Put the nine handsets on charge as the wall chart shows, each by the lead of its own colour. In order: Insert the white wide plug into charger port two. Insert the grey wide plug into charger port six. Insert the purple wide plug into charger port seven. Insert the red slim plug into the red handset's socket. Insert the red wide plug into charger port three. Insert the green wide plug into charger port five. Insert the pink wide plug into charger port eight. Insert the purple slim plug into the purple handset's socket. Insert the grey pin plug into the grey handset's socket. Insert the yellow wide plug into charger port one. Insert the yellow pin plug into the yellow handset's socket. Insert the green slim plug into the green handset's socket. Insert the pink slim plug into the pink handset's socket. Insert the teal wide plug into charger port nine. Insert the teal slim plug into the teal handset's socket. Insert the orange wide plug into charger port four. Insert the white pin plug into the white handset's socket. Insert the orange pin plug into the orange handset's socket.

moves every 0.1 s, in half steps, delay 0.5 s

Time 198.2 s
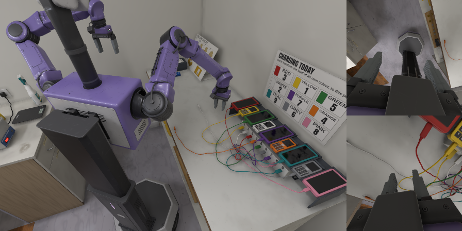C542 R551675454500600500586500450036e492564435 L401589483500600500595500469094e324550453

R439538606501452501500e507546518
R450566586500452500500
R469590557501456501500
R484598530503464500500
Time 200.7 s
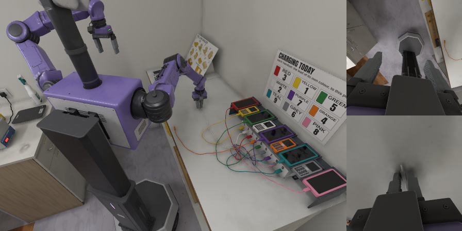C542 R527707496500600499597500523019e491596445 L401589482500600500595500469094e324550453

hold
hold
R500478500
R500452500500502500500
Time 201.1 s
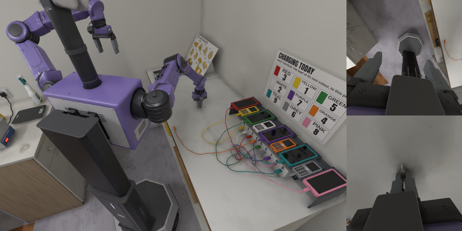C542 R527707496500600500597500523009e491596445 L401589482500600500595500469094e324550453

R500414500500512500500e476434496
R500388497499524499500
R506372486499536499500
R517372469499544499500
R535394442499548501500
R552420417499550501500
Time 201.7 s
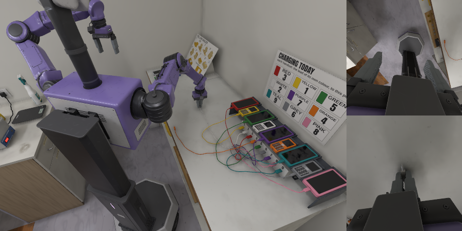C542 R527704496500600500597500523009e491593445 L401589483500600500595500469094e324550453

R565454395499550501500
R572478386499550501500e521454473
R572492380499550501500e528466477
R572498380500552500500e534474477
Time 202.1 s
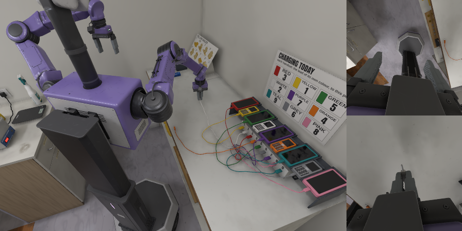C542 R528685494501600501600499506009e486578443 L401589483500600500595500469094e324550453

R572498380500552500500e541476476
R572500380499552499500
R572500380499550499500
R572500380497550500500
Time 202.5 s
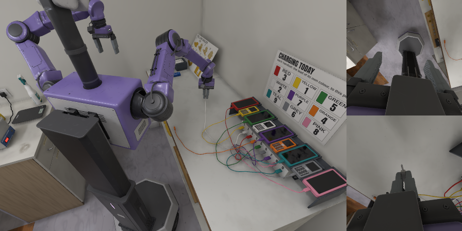C542 R538675479500600500597500477009e488566437 L401589482500600500595500469094e324550453

R574500381500550500500
R574500381500550500500e558498470
R572500380500550500500e557502469
R571500381500550500500
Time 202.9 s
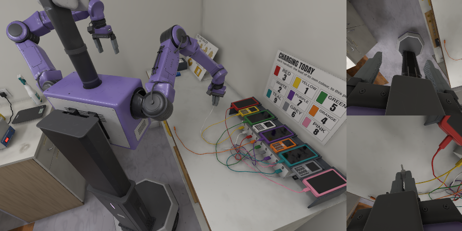C542 R550674459500600501586500449009e494562433 L401589483500600500595500469094e324550453

R571502381499550499500
R572506386499548499500
R572520403499540499500
R568536424500532500500
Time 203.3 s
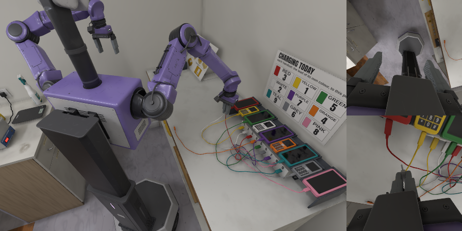C542 R562674439500600500568500426009e504560428 L401589482500600500595500469094e324550453

R552544453e554548486
R535540479e535542496
R518526496499502499500e518526501
R506512500e508512500
